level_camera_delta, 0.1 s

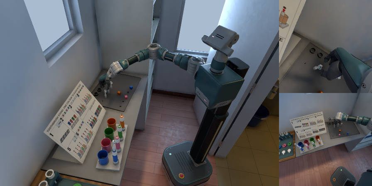R -243 893 1060, 0 100 0, -93 0 36, 17, tips 15 24 124, 15 69 125, 7 43 74, -10 40 66, -22 39 60. Base. Camera 1002, 2 66 75, 100 -2 0

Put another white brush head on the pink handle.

R500508500500501499499t500501500i500499500m500500500r500500500l501500499 B500500500
